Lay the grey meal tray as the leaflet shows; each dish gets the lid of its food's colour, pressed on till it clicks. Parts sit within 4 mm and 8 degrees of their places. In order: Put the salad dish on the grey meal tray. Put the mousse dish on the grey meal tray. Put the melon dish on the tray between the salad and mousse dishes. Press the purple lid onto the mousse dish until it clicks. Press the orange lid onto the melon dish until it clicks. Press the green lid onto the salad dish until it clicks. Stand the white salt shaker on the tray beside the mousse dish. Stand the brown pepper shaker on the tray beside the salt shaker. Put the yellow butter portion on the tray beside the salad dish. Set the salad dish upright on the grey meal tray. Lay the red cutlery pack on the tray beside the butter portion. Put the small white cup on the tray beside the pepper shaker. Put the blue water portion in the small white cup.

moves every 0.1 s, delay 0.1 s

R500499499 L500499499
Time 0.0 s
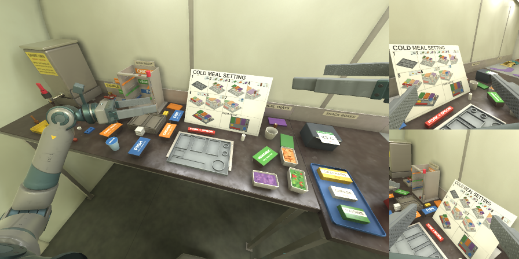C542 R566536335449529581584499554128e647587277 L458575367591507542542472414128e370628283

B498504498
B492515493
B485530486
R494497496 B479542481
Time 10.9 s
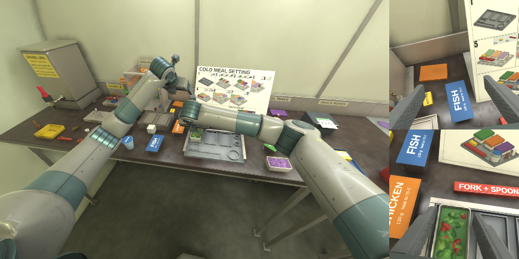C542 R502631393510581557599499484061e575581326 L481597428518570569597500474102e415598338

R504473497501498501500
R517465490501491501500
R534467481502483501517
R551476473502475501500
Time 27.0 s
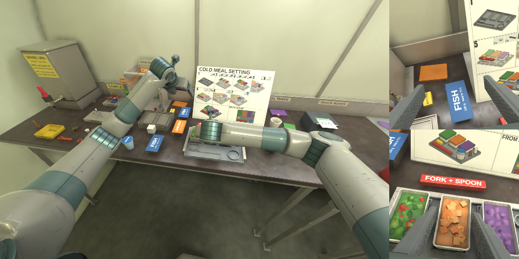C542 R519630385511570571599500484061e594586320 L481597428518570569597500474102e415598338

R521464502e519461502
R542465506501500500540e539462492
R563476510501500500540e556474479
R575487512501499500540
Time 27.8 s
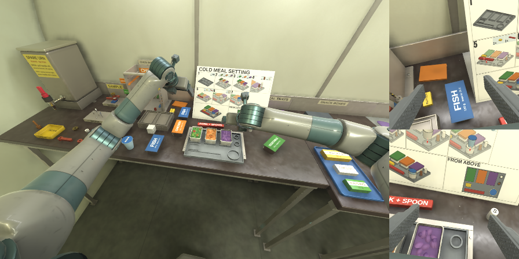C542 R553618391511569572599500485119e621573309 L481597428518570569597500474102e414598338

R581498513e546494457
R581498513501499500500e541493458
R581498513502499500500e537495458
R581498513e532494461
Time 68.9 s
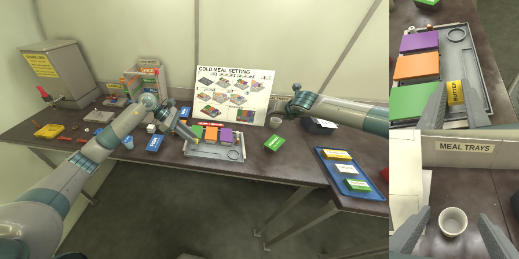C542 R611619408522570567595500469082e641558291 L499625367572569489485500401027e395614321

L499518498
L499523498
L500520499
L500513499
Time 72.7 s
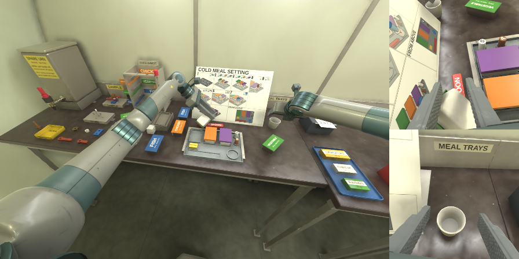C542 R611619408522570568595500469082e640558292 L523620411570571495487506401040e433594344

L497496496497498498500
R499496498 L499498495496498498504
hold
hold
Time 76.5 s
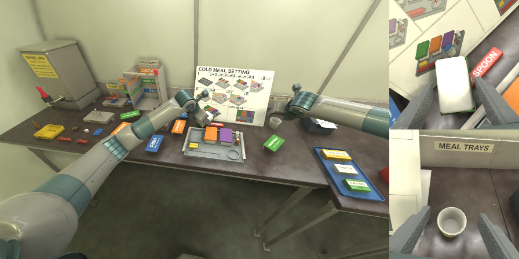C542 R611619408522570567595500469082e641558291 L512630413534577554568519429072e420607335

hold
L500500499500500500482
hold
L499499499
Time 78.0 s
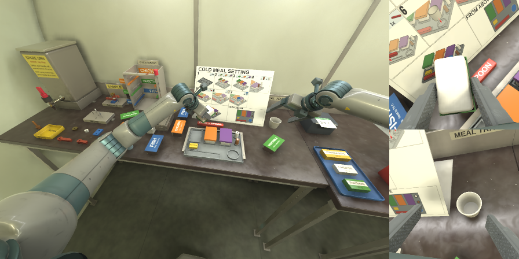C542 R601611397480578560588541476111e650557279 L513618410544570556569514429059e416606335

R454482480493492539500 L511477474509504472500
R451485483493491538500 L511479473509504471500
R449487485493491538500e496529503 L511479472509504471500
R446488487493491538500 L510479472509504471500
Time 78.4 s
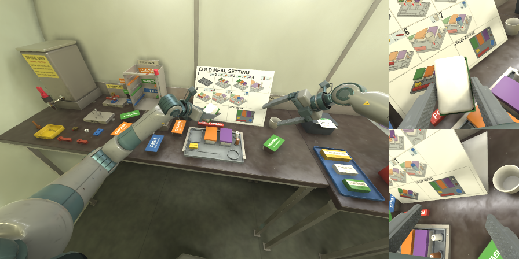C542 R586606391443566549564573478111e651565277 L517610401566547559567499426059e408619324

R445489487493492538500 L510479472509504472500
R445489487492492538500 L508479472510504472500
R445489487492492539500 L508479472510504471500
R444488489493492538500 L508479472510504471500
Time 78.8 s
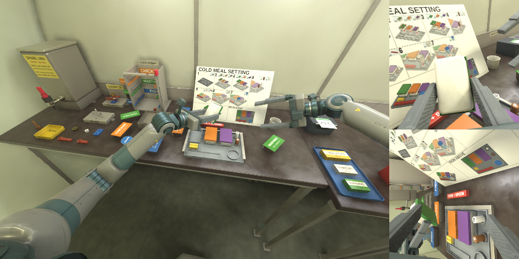C542 R568603387416538538530592474111e647578279 L521604392579517559561487422059e405633310

R440488490493492537500 L507479472509504472500
R437488493494493532500 L505480474508504475500
R437489496495495525500 L503483478507503479500
R445492500497497516500 L501489486505502486500
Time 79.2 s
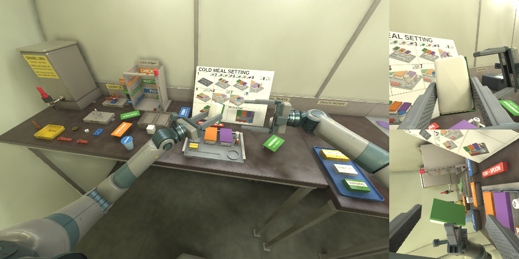C542 R550600385405509529499595468111e641592283 L523599384582490556553478418059e407641300

R457494501 L501494492
R474497501500499503500 L500497497501500497500
R487498500 L500499498500500499500
hold
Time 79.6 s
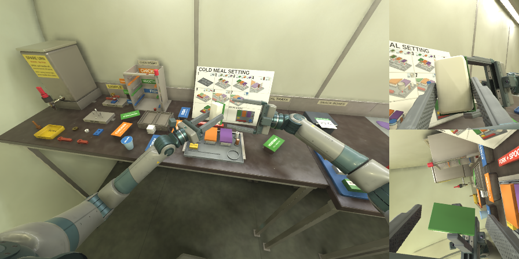C542 R537599385404499527490594466111e633600288 L524597382581480555550476417059e408644296

hold
hold
R490499500500501500500
R480499501499501499500
R471498501499501499500
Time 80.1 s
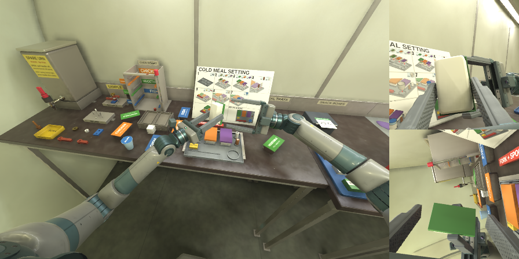C542 R535599386404499527490594467111e632600288 L523597382581480555550476417059e408644296

R469496500499501499500
R473495497
R479495494 L500498499
R488496495
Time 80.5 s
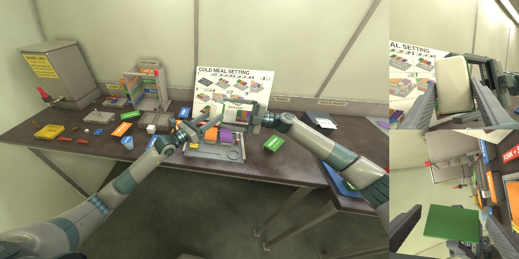C542 R526598386404500528490593466111e630599291 L524597382581480555550476417059e408644296

R494497496
hold
hold
hold
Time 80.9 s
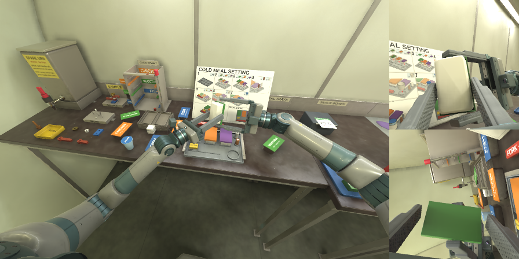C542 R524597385404500528490593466111e630599291 L524597382581480555550476417059e408644296

R499499499500500500477
hold
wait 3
R499499499500500500494
hold
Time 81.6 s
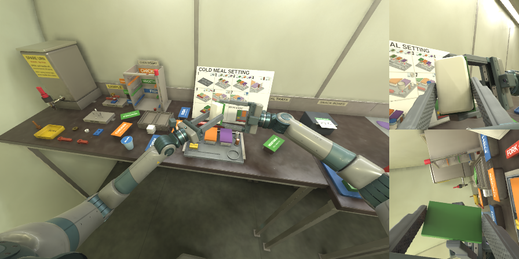C542 R524597385404500528490593465094e630599291 L524597382581480555551476417059e408644296

hold
L499498499500500500521
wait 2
L500500499
L495501495498501504500
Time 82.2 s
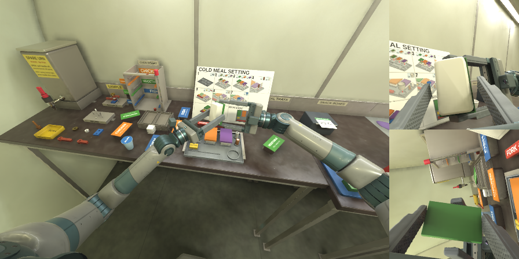C542 R524598385404501528490593465094e630599291 L523596382581481555551476417080e408644296

L487503489494504511500
L476504483489506519500
L467506479485509527500
L462508485486512530500
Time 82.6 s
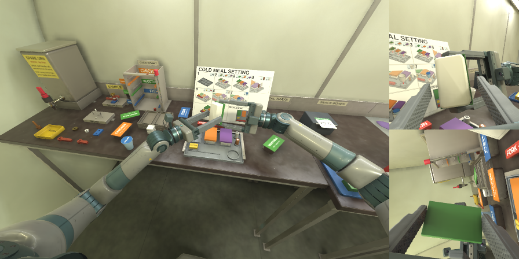C542 R524597385404500528490593465094e630599291 L518598378586501551550476417080e397636301

L459508501491515529500
R499499499502500499500 L457509518495518526467e451417537
R497500498507497496500 L456507532499520522500e472433531
R494500498512494493500 L458506539502522519500e494451530
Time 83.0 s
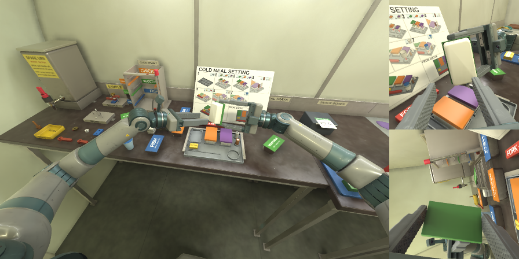C542 R524598385404501528491594466094e630599291 L506601380588530537543482411049e381615311

R491501497518491490500 L459508543504525519500e512462533
R488501497523488488500 L459512544505528520500e527465540
R487502497526487486500 L459515543506530521500e538463545
R486502497527486485500 L460517540506530522500e546460546
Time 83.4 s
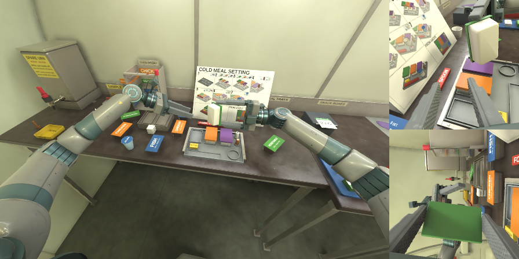C542 R520598384402509517507599491094e626597297 L490606397585551509514494401047e385597324

R487502497527486485500 L463518535505527521500
R487502497527486484500 L469515529505523518500
R487503498528486484500 L478512520503516513500
R487503498529485484500 L487507511502509508500
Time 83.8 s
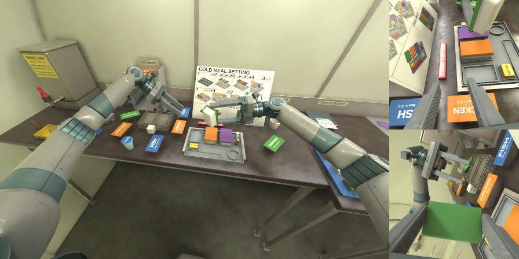C542 R515600383403523506524594525094e620592304 L479611407573567489486500401047e399585336

R487504498529485484500
R487503498529485484500
R487504499528485484500
R488504500529485484500
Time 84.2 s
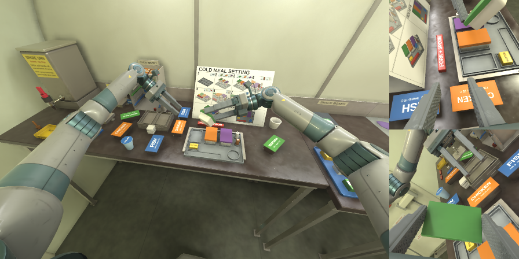C542 R511601383407538500531577556094e616587308 L477612409571570487483500401047e401583338

R488505501529485484500
R487506501529486484500e486478515
R487508502529486484500 L501499498
R486510502528486484500
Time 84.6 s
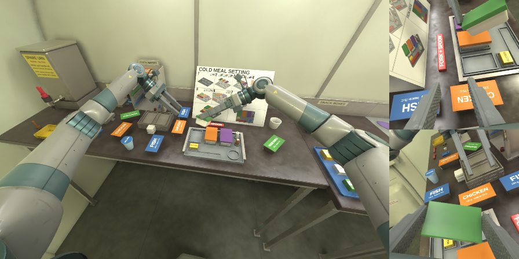C542 R507604384417556501530543585094e611578314 L477613409570570488483500401047e401583338

R485514503528485484500
R482519504528486484500
R481525503524487486500
R484528503517492491500
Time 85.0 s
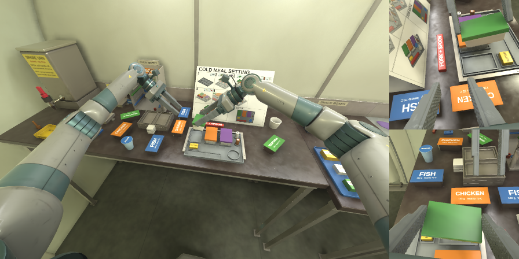C542 R501610386429569508519509598094e606574317 L477612409570570488483500401047e401583338

R488524501509496496500
R494516500
hold
R500500499500500500500
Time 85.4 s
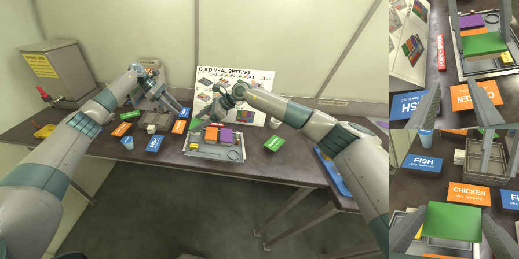C542 R498617386431571511516500599094e604577318 L477613409570570488483500401047e401583338

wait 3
R501498498
L501498498
L502498498
hold
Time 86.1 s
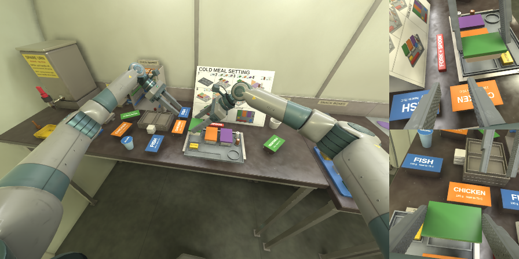C542 R498617386431571511516500599094e604577318 L477612409570570488483500401047e401583338

hold
hold
R502508500
R503518500500499500500
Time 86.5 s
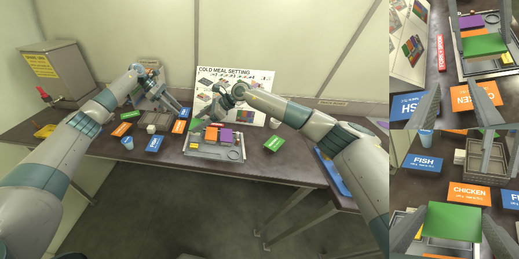C542 R498617386431571511516500599094e604577318 L478612409570570488483500401047e401583338

R503526500
R502528499
R501523499
R501518499
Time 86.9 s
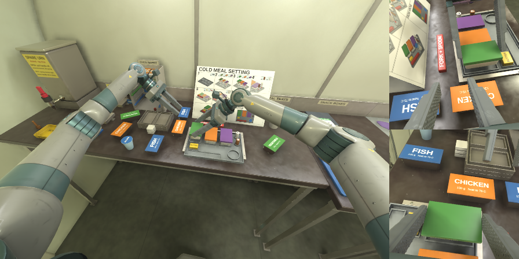C542 R498625387431571510515501599094e603581317 L478612409570570488483500401047e401583338

hold
hold
R500500498
hold
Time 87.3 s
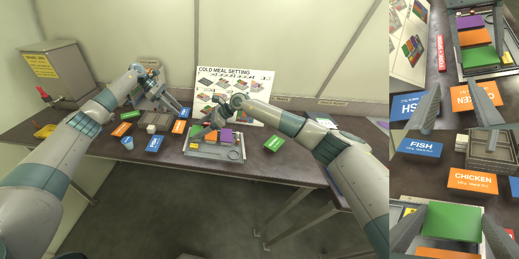C542 R498629387431571510515500599094e603584317 L478612409570570488483500401047e401583338

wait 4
R502498498
hold
hold
hold
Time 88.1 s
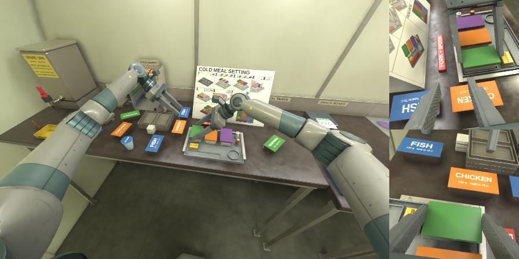C542 R498629387431571510515501599094e603584317 L478612409570570488483500401047e401583338

hold
R501499499500500500514
hold
hold
hold
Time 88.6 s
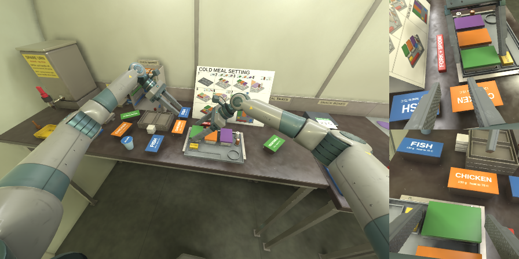C542 R499629387431571510515501599108e603584317 L478612409570570488483500401047e401583338

R501492498
R502480498
R513470502500506500500
R533468507500515500500
R554475512500525500474 L507500498
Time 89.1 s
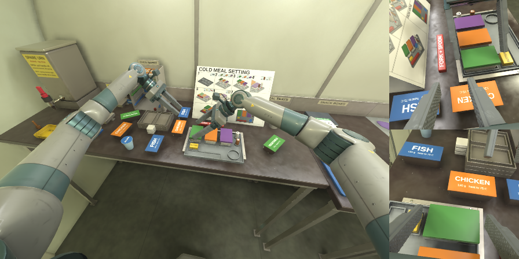C542 R501623387431572512518501598108e607579316 L478612409570570488483500401047e401583338

R570485514501531500500 L520503499501500501500
R578493516501535500500 L538508501
R581498516501536500500 L554513503
R582499517500537501500 L565517504
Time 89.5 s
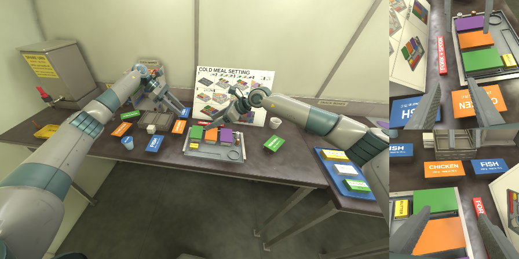C542 R523618393440572536552500586082e625574306 L485614409570570488483500401047e407584340

R582500516500537501500e535493470 L568521505
R583499515500537500500 L561520504
R583499514501536500500 L547517503
R583499514501537500500 L530511501
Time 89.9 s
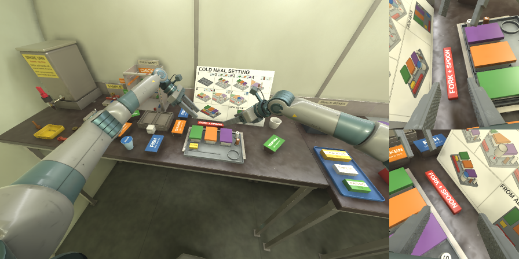C542 R550618398460571558583500556082e636572295 L506621411570571488483500401047e422585344

R583500513501537500500 L515505500
R583499513501537500500e510503487
R584499512500537499500e506501492
R582499511500537499500e502501497
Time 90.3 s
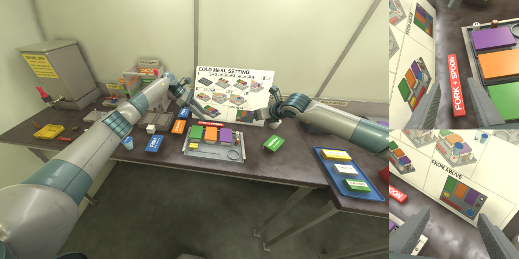C542 R579619403487570570598500517082e641574290 L512623412570571488483500401047e425586344

R580499510500536499500e499502501
R570500508501531500500e497501504
R555499505501525500500e496501505
R536498503500516500500
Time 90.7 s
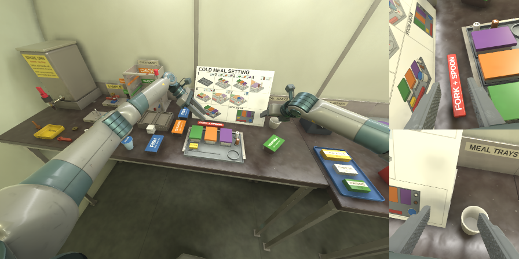C542 R605619407515570569598500478082e641574289 L512623412570571488483500401047e425586344

R518498500500509499500
hold
R500499499
hold
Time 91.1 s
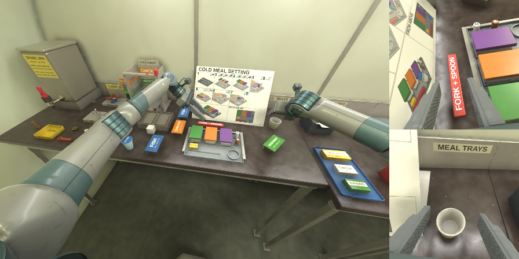C542 R612619408523570567595500468082e641574290 L512623412570571488483500401047e425586344

hold
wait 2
R498499499 L498499499
R497499500
hold
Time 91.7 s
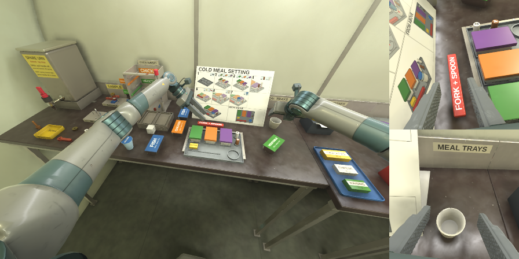C542 R611619408523570567595500468082e641574290 L512623412570571488483500401047e425586344

hold
hold
hold
L507503497500499500487
L515508495
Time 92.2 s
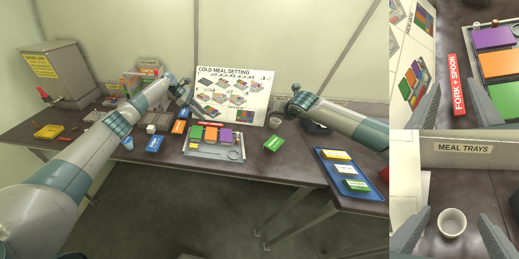C542 R611619408523570567595500468082e640574290 L512624412570571489484500401047e425586344

L525516493
L529521493500499500500
L524522494
L515519496
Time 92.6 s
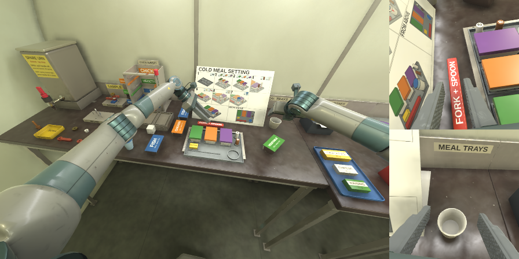C542 R611619408523570567595500468082e640574290 L521630410570571489484500401034e430590344

L505512498
hold
hold
hold
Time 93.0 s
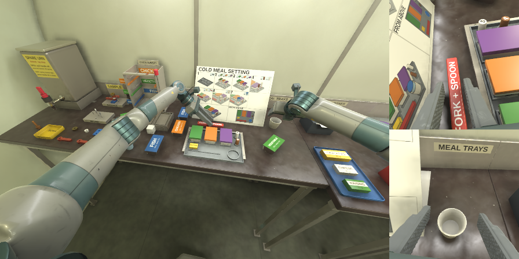C542 R611619408523570567595500468082e640574290 L522633410570571489485500401034e432591343

L499499498500500500485
hold
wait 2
L499492499
L499481499
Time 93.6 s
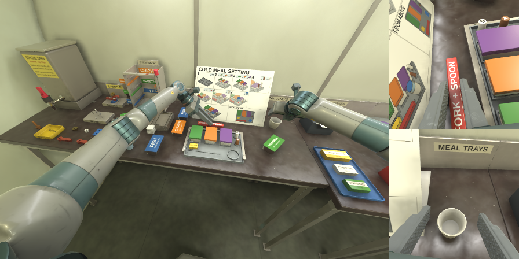C542 R611619408523570567595500468082e640574290 L522633410570571489485500401022e431591343

L498467494
L496454484
L492455469
L488467451
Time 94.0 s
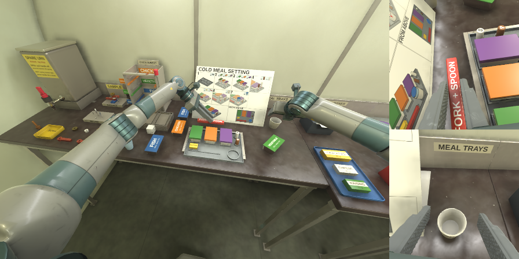C542 R611619408523570567595500468082e640574290 L522623407570571490485500401022e425587344

L485484437
L483494429
L483499427
L483503427
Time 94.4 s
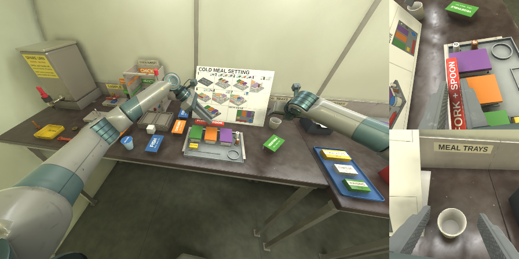C542 R611619408523570567595500468082e640574290 L517617388570571491486501401022e407593338

L484508429
L485515433
L487518443
L490518456
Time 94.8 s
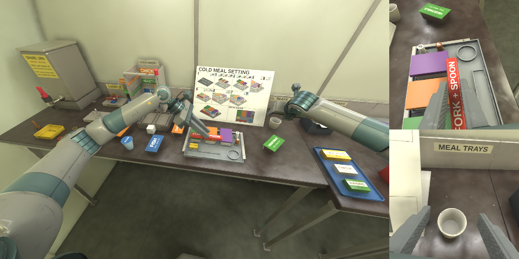C542 R611619408523570567595500468082e640574290 L512620365570571490486501401022e394599329

L493513472
R500499499
hold
L500500498
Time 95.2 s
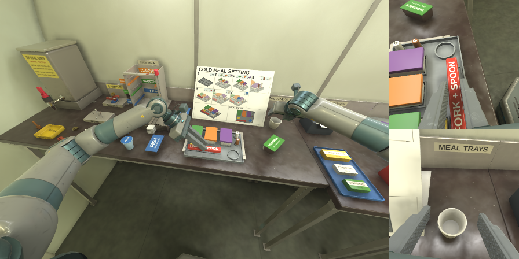C542 R611619408523570567595500468082e640574290 L510624356570570489485500401022e390601326

hold
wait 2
R501509503500500500492 L500509498
R502520508500499501500 L500518498
R502528508 L500523498
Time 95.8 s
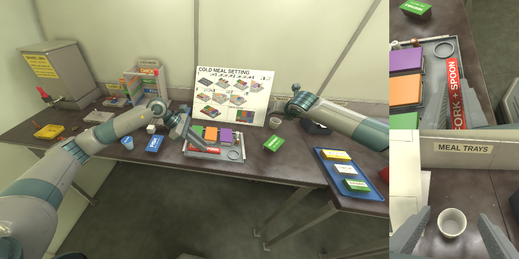C542 R611620409523570567595500468074e640575291 L511626356570571489485500401022e390602326

R501526506 L500521499
R500517501 L499513499
R500507499501500500481 L499506498500500500510
L499501499
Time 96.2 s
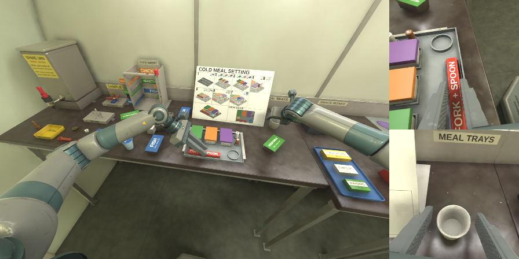C542 R612629411522570568595500469059e639579291 L511632355570570489485500401022e390605324

R500500499
hold
hold
hold
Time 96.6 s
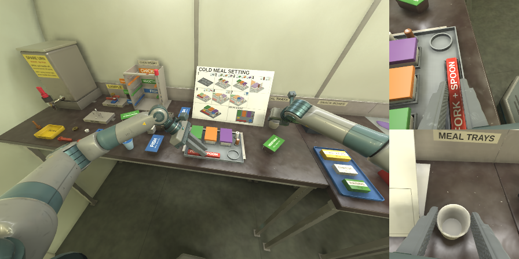C542 R612629411522570568595501469057e639579291 L511632356570570489485500401025e390605324

hold
hold
R500498499 L500497499
R500486499 L500486499
R497471497 L498473499500499500500
